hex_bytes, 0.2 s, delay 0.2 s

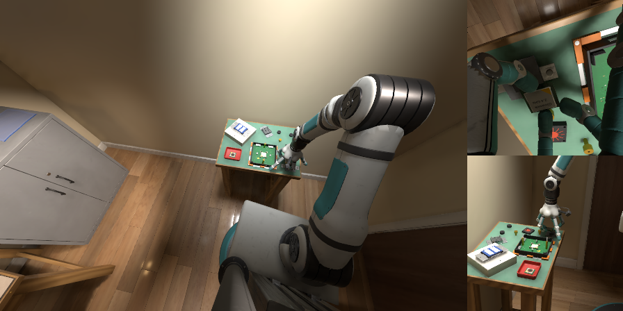R 306 794 427, -1 100 0, -15 0 99, 35, tips 0 -26 132, 106 -35 135, 15 20 132, -15 21 133, -102 -33 138. Camera 834, 0 86 51, 100 0 0

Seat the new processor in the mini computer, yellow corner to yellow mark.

9919267927F5839801CC9800800800800800800800800800800800800800800800
